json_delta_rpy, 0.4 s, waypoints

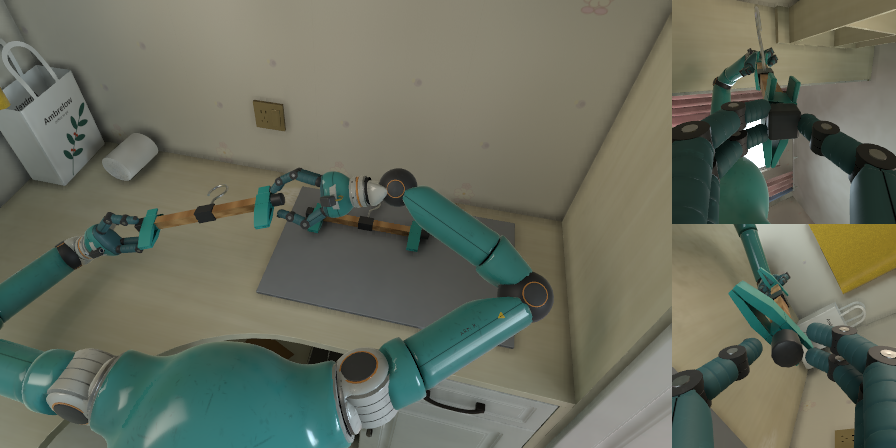R 436 -56 316, 5 97 -25, 53 19 83, 35, tips 0 -27 145, 12 26 146, -12 25 146. L 439 271 213, 1 -88 48, 2 48 88, 21, tips 0 19 145, 12 -19 146, -12 -19 146. Base. Camera -222 -209 987, 67 5 -74, 6 -100 -1

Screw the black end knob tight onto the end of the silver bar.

{"right": {"position": {"x": 3.9, "y": -0.9, "z": 0.6}, "rotation": {"roll": -11.8, "pitch": -51.1, "yaw": 22.6}, "thumb": {"thumb_x": 0.0, "thumb_y": 0.4, "thumb_z": -0.1}, "index": {"index_x": 0.0, "index_y": -0.2, "index_z": 0.0}, "middle": {"middle_x": 0.0, "middle_y": -0.6, "middle_z": 0.0}}, "left": {"position": {"x": -0.3, "y": 0.0, "z": 0.7}, "rotation": {"roll": -0.1, "pitch": -0.2, "yaw": 0.2}, "grip": 0.04, "thumb": {"thumb_x": 0.0, "thumb_y": -26.2, "thumb_z": -13.1}, "index": {"index_x": 0.0, "index_y": 19.9, "index_z": -7.0}, "middle": {"middle_x": 0.0, "middle_y": 16.9, "middle_z": -5.6}}, "base": {"forward": 0.2, "left": -0.6, "turn_left": 0.0}}
